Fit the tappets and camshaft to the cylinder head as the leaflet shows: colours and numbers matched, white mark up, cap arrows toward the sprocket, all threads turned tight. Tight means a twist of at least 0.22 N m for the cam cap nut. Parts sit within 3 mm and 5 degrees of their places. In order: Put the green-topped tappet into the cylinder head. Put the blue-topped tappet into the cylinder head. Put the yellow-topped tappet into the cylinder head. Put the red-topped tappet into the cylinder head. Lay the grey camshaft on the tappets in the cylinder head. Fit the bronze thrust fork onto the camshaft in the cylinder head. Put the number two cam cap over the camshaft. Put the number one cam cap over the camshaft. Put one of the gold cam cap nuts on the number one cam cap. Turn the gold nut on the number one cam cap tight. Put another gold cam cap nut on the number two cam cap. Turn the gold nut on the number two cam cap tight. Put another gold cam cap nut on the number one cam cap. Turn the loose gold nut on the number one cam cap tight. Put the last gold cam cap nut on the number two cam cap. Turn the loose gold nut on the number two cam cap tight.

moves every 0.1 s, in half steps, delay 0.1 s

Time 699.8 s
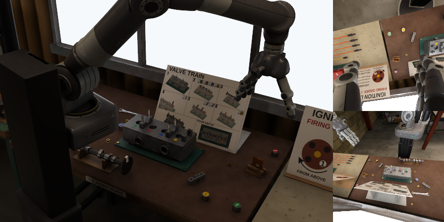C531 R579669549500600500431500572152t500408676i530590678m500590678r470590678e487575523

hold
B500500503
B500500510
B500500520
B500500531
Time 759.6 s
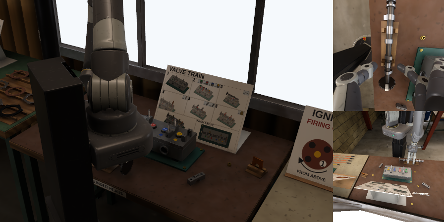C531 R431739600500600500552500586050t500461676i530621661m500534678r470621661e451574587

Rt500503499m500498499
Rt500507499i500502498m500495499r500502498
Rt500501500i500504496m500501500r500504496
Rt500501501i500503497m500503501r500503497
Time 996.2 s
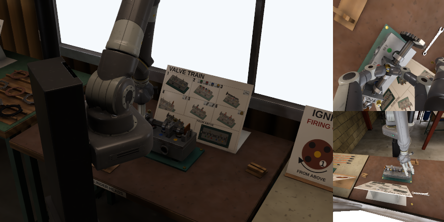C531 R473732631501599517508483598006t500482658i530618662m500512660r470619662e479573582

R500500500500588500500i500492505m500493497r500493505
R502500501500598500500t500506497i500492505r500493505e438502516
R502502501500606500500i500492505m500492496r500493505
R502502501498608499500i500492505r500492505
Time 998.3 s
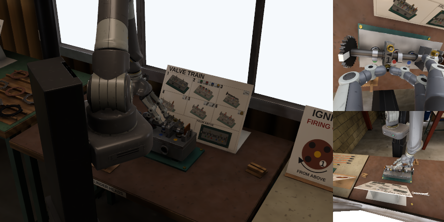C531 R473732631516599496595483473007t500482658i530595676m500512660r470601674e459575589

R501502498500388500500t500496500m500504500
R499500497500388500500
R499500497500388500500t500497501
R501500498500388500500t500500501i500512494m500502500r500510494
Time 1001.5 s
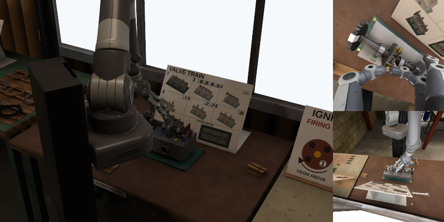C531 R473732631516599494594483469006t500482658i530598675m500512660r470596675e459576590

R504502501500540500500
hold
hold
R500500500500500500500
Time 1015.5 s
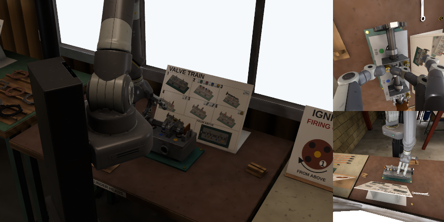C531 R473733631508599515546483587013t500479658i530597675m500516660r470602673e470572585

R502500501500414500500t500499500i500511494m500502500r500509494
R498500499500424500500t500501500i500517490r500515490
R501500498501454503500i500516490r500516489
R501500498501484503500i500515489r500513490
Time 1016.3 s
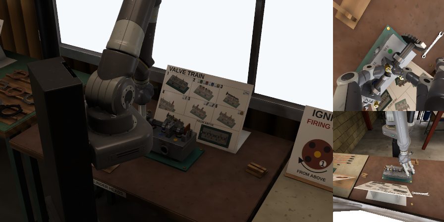C531 R473733631498598518494482598015t500479658i530623658m500518660r470623658e485574581

Rt500505500i500502499m500495500
R500500500498502499500r500501500
R502500501498504499500t500505500m500495500
R502500501500504500500t500499500m500495500
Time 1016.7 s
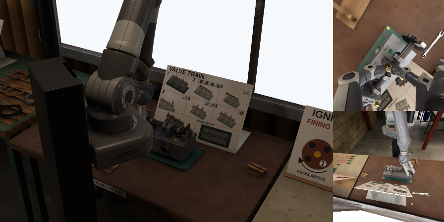C531 R473733631499599517495483598007t500483658i530624658m500514660r470625656e485574581

Rt500502499m500496498
R499502502500502500500t500505497i500498501m500492495r500497503
R500502500500512500500t500503498i500498502m500496497r500496503
R500500500500534500500t500504498i500498501m500496498e466496508
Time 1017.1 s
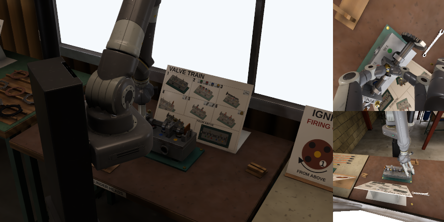C531 R473733631499599517498483599006t500483658i530621660m500512660r470624658e483574582

R500500500500540500500i500501499m500495498r500498502
R500500500500522500500t500505497i500501499m500494497r500496503
Ri500502498r500495504
Rt500506497i500502498m500493497r500497502
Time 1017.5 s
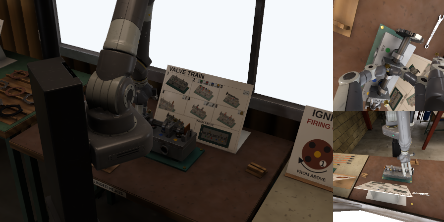C531 R473733631503599517518483597006t500483658i530617663m500512660r470619662e478573583

Ri500502498m500492496r500497502
R502500501500502500500
R502502501500504500500t500507496i500503497m500490495r500497502
R500502500500504500500
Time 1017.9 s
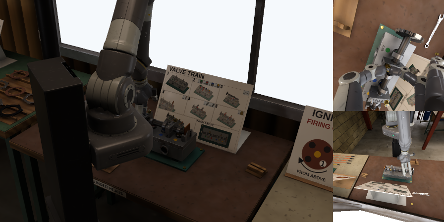C531 R473733631503599517519483597006t500483658i530614666m500512660r470615665e478573583

R502500501500504500500t500508495i500504497m500489494r500498502
R502500501500506500500
R502502501500506500500t500509495i500504497m500487493r500498502
R502502501500504500500
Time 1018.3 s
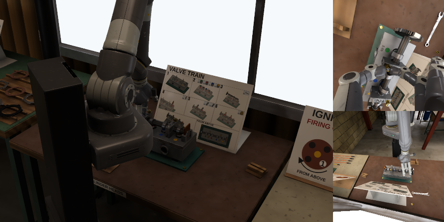C531 R473733631503599517522483596006t500483658i530617664m500512660r470613666e477573583

R502500501500504500500t500510494m500486492r500499500
R502500501500506500500
Rt500511493i500499501m500485491r500499500
R502502501500504500500m500484491r500497502
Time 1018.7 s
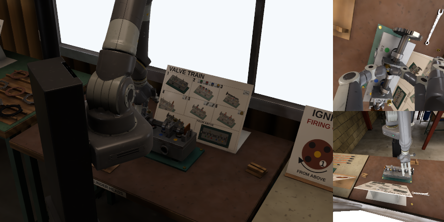C531 R473732631504599516526483595006t500483658i530617664m500512660r470611667e476573583

R502502501500506500500
R502500501501506498500t500512493i500499501m500483490r500497502
R502500501501504498500
R502502501500504500500t500513492i500498501m500481489r500498501
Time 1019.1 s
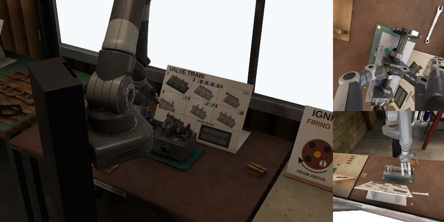C531 R473732631505598517529483594006t500483658i530616665m500512660r470608669e474573584

R502502501500506500500
R502502501500506500500t500514492i500499500m500480488r500498501
R502502501500504500500
R502502501500504500500t500515491i500504497m500479487r500498501
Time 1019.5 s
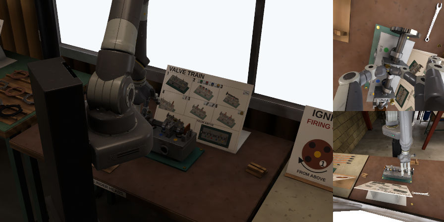C531 R473732631506598516533483593006t500483658i530608670m500512660r470606670e473573584

R502502501500506500500t500516490m500478486r500498501
R502502501500506500500
R502502501500504500500i500504497m500477485r500498502
R502502501500504500500
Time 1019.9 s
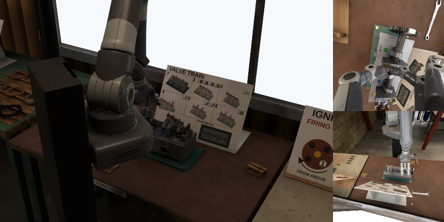C531 R473732631506598516536483592006t500483658i530609670m500512660r470605671e473572584

R502502501500506500500t500517489i500503498m500476484r500497502
R502502501500506500500m500475483
R502502501500506500500t500518488i500502498
Rm500474482r500498501
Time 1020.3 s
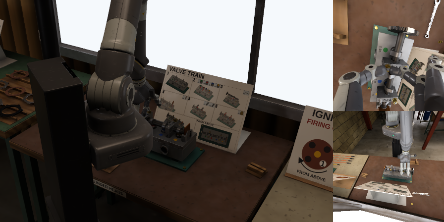C531 R473732631507599516540483590006t500483658i530610669m500512660r470602673e472572584

R502502501500504500500
R502502501500506500500t500519487i500503498m500473481r500498501
R502502501500506500500
R502502501500504500500t500520487i500504497m500471480r500497501
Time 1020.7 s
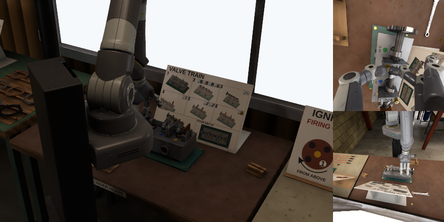C531 R473732631507599515543483589006t500483658i530606672m500512660r470600674e471572584

R502502501500504500500
R502502501500506500500t500521486i500502499m500470479r500498501
R502502501500506500500t500521485m500470477r500498501
R502502501500506500500
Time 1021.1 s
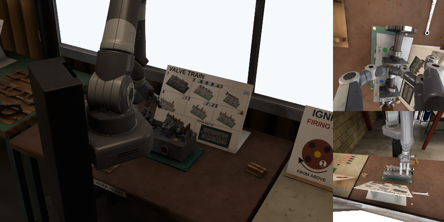C531 R473732631507599515546483587006t500483658i530605672m500512660r470597675e471572584

hold
R502502501501504498500
R502502501501506498500i500501499m500469477r500498501
R502502501500506500500
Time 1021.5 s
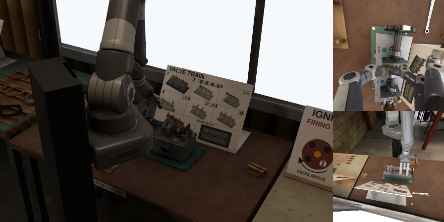C531 R473732631509598515549483585006t500483658i530607671m500512660r470596676e469572585

R502502501500506500500
R502502501500506500500
R502502501500506500500
R503502499500510500500
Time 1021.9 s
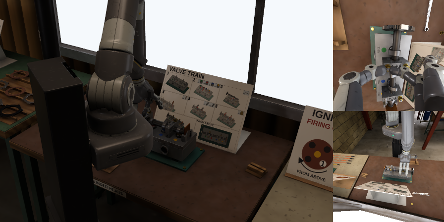C531 R473732631509599514552483583006t500483658i530603673m500512660r470595676e469572585

R503502499500520500500
R502502501500528500500
R502502501500530500500
R502502501500530500500e489504505
